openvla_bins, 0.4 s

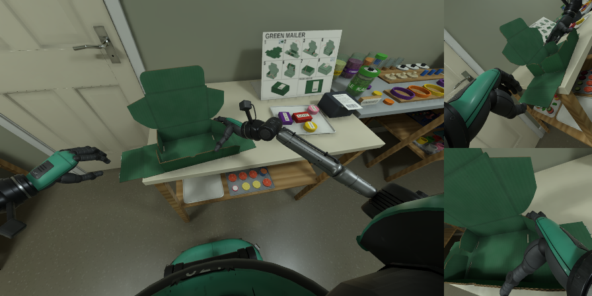R -37 -45 565, -82 47 32, -10 -68 73, 96, tips 16 -37 106, 21 130 107, 4 130 108, -12 131 104, -31 125 83. L -375 59 459, 28 13 95, -43 90 0, 29, tips 15 -25 125, 21 -69 126, 4 -70 126, -12 -70 122, -27 -72 109. Base. Head -11 45. Camera 477, 3 -61 -79

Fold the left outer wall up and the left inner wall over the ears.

128 128 128 128 128 128 255 128 128 128 128 128 128 128 128 128 128 128 128 128 128 128 118 153 147 145 155 146 45 128 123 128 128 131 128 128 130 128 128 132 128 127 133 128 128 128 128 128 128
